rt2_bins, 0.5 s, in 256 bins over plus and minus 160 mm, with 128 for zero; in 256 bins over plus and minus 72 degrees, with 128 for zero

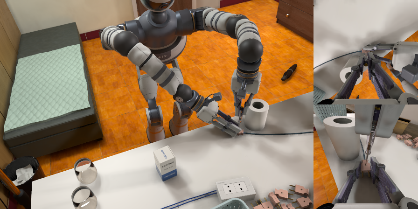R 590 140 27, 51 68 -52, 83 -54 10, 25. L 600 154 123, 0 0 -100, -61 -79 0, 10. Camera 1192 -226 766, -74 11 -66, 24 97 -11

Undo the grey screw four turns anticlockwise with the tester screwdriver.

0 128 128 128 128 128 128 255 127 128 124 128 128 196 255
